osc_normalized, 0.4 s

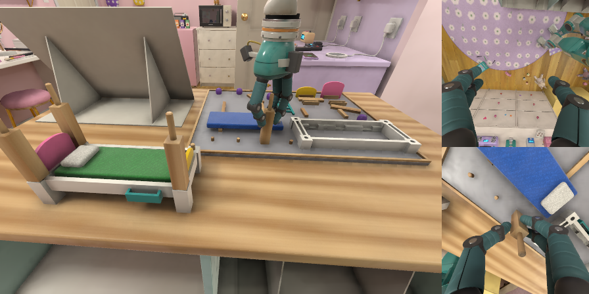R 359 -395 872, 1 -1 -100, -7 -100 1, 14, tips 0 -15 145, 12 15 146, -12 16 146. L 300 389 1097, 0 0 -100, -76 -65 0, 112, tips 0 66 145, 12 -64 147, -12 -64 147. Base. Head -46 35. Camera 170 -63 1057, 57 -59 -57, -72 -70 0

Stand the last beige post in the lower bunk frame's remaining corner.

[0.015, 0.042, 0.201, 0.000, 0.000, 0.000, 0.99, 0.000, 0.000, 0.000, 0.000, 0.000, 0.000, 0.000, 0.000, 0.000, 0.000, 0.000, 0.000, 0.000, 0.000, 0.000, -0.79, 0.000, 0.000, 0.000, 0.000, 0.000, 0.000, 0.000, 0.000, 0.000, 0.000, 0.000, 0.000, 0.000, 0.000]
